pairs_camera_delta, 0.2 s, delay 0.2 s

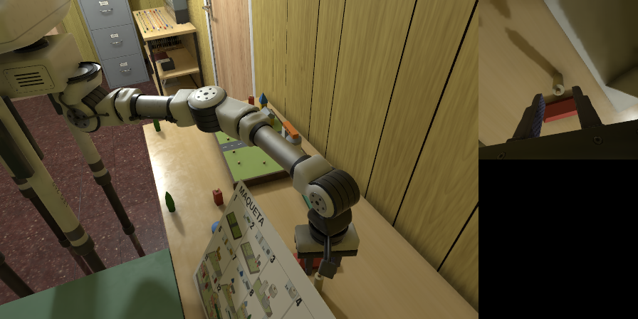R 173 229 641, 8 78 63, -100 6 5, 40. Base. Camera 686, -8 -78 -62

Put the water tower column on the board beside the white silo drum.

position x=+5 y=+39 z=+32 rotation rx=-0.4 ry=+0.4 rz=-0.4 | base forward=+0 left=+0 turn_left=+0.0
